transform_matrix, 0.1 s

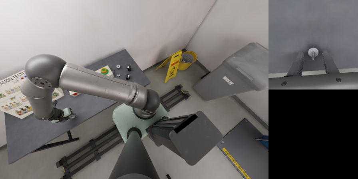R 289 496 40, 0 0 -100, 0 -100 0, 40. Base. Camera -20 120 755, 31 -20 -93, -53 -85 0
matrix: 1.000 -0.004 -0.001 0.289 -0.004 -1.000 0.004 0.496 -0.001 -0.004 -1.000 0.040; gripper: 0.040
base: 0.000 0.000 0.000

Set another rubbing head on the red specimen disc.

matrix: 1.000 -0.005 -0.001 0.289 -0.005 -1.000 0.005 0.496 -0.001 -0.005 -1.000 0.027
